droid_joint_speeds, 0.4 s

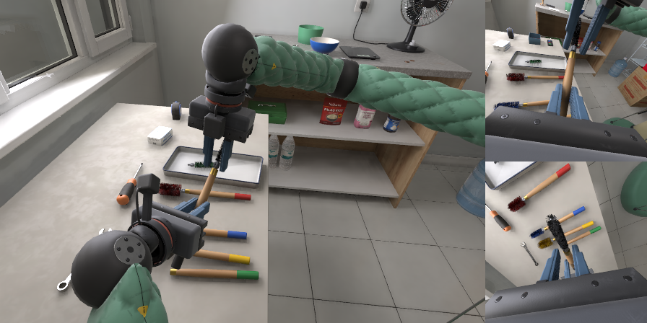R joints 89 36 -72 100 -92 101 -21, 806 -107 256, 11 7 -99, -99 12 -10, 24. L joints 69 33 -63 91 -54 61 -58, 821 -34 199, -17 -91 -37, -98 19 0, 16. Torso joints 507. Camera 680 309 577, 14 -79 -59, -98 -20 4

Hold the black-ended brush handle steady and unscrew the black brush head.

[-0.05, -0.13, -0.07, -0.77, 1.37, 0.25, 1.10, 0.78, 0.01, 0.00, 0.00, 0.00, 0.00, 0.00, 0.01, 1.00, -0.007]
